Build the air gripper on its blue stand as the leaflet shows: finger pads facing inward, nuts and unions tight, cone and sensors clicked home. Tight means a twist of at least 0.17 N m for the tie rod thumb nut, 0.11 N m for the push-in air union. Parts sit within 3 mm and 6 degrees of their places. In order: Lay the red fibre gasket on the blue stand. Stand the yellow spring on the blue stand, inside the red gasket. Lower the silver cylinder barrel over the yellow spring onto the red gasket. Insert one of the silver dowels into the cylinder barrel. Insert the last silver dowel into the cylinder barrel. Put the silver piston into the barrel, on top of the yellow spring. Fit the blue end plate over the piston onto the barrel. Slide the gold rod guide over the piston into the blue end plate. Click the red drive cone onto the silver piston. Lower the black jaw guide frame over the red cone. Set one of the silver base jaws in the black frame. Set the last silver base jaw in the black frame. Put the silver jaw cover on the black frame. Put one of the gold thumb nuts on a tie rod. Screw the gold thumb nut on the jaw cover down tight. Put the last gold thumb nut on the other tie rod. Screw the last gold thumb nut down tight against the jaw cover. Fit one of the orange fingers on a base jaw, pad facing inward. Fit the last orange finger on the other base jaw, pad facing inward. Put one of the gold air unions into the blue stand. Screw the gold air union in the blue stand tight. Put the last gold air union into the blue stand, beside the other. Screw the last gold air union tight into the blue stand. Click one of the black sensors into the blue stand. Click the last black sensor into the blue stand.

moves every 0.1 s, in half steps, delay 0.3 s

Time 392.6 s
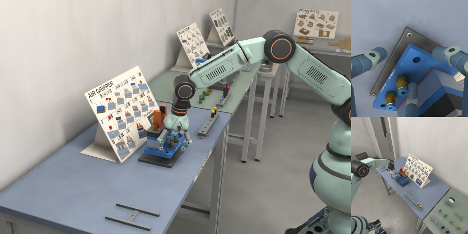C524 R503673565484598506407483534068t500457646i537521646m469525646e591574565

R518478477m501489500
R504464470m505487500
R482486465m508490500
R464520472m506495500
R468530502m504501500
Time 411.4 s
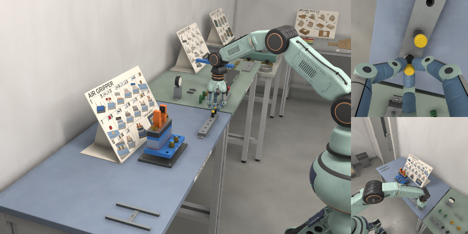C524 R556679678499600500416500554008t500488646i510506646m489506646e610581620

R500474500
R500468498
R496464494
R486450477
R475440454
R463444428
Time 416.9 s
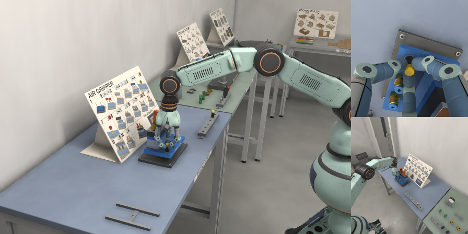C524 R499671564498600500416498554008t500488646i510506646m489506646e584587566

R500512500
R500508500
R500506500
R500502500
hold
hold
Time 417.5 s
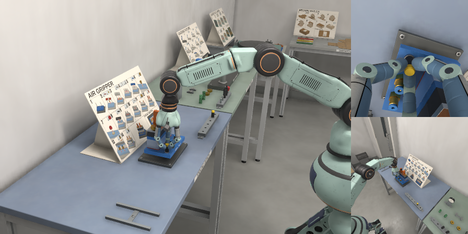C524 R499671564498600500416498554008t500488645i510506646m489506646e584587566

Rt500510495i486492492m514492492
Rt500500501i499500500m501500500
Rt500498500i502501500m498501500
Rt500496500i503502500m497502500
Rt500496499i503502499m497502499
hold
Ri503501500m498501500
Rt500499501
Rt500498501m499501501
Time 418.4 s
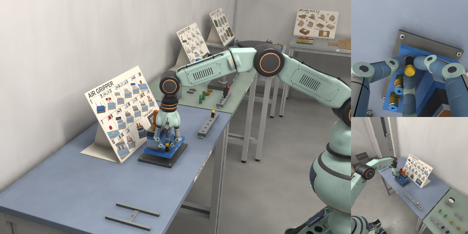C524 R499672564498600500416499554016t500484646i513508647m486508646e584587566

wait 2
R500486500
R500470500t500498500i502501500m498501500
R500464500
R500466502t500498500i502501500
R505452510500498500500
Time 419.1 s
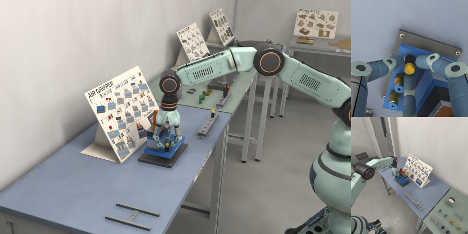C524 R499669564498600500416498554022t500481647i516509646m484510647e584586566

R512438523500496500500
R527442550500494500500
R541458575500492500500
R548480591500490498500
R551498597500488498500
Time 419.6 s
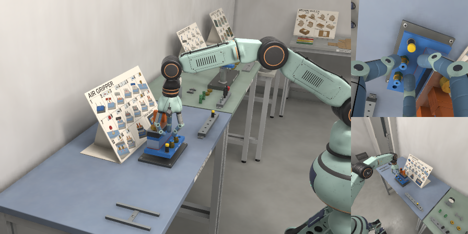C524 R501656567498600500415498552027t500478647i518510647m482511647e587581567

R551510597500488498500
R553516597502488498500
R553516597502490498500
R551516597500490500500
R551516599500488500500
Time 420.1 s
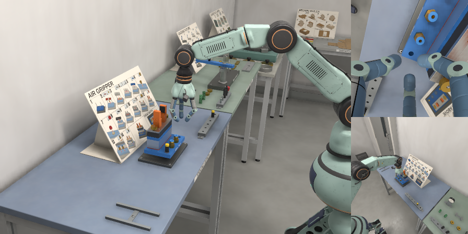C524 R514654593498600500410499543027t500478647i518510647m482511647e597569578

R551516597500488498500
R553516597502490498500
R553518597502490500500
R551516599500488500500
R551518597500488498500
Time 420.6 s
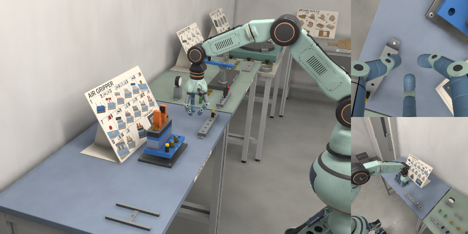C524 R528659619499600499406499533027t500478647i518510647m482511647e603565589

R550518595502490498500
R550518595502490500500
R551520597502488500500
R550524595500488500500
R542530581500492500500
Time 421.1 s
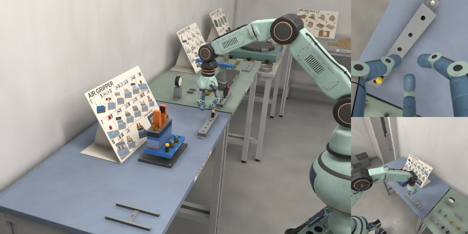C524 R542663646500600500403500523027t500478647i518510647m482511647e608566600

R532534560502494500500
R518528533
R507520512
R502510502
R500504500
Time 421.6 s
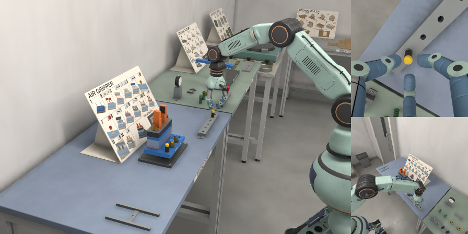C524 R553671667500600500401500515027t500478647i518510647m482511647e611572612

hold
hold
R494510500500500498500
R492522501
R494528500
R498524500
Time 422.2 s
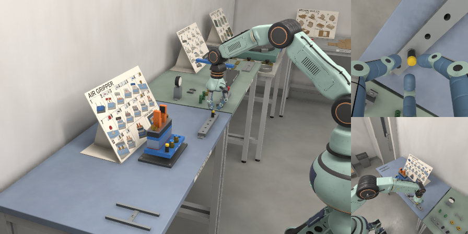C524 R554673667500600500401500515027t500478647i518510647m482511647e610573613

R500516500
hold
hold
Rt500505500i496498500m504497500
hold
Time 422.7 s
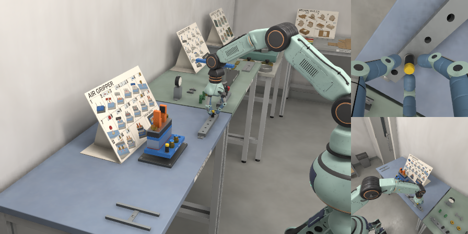C524 R552679668501600500401501515027t500478647i518510647m482511647e608577615

Rt500505500i496498500m505497500
Rt500505500i496497500m505497500
Rt500505500i496497500m505497500
Rt500505500i495497500m505497500
Rt500501499i499500499m502499499
Rt500508496i489494494m512494493
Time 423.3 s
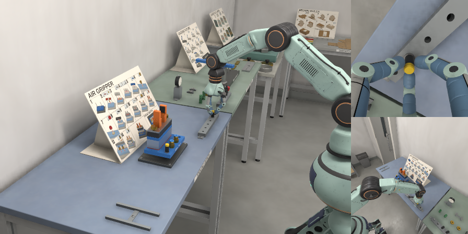C524 R552679668500600500401500515015t500485647i514508647m487507647e608577615

Rt500516490i480489486m521488485
Rt500521487i474485480m527485479
Rt500518490i477487484m523486483
Rt500513493i482490489m518489488
hold
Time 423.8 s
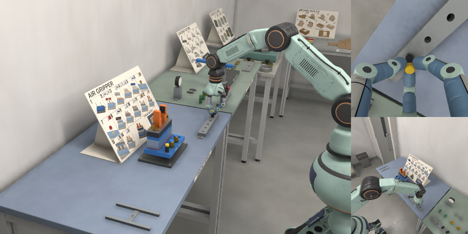C524 R552679668500600500401500515010t500488646i512506646m489506647e608577615

hold
R500488500
R500476500
R498472496
R495474490
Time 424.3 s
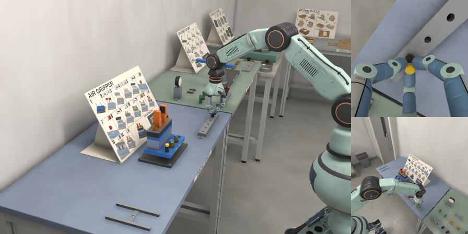C524 R552679668500600500401500515009t500488646i512506646m489506646e608577615

R482472471
R468470446
R457474427498500500500
R452478417
R448484411
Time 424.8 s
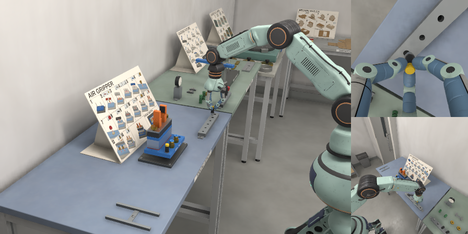C524 R551672665500600500401500515009t500488646i512506646m489506646e609573612

R448486411
R448486411
R448488409498500502500
R448488411
R448486411
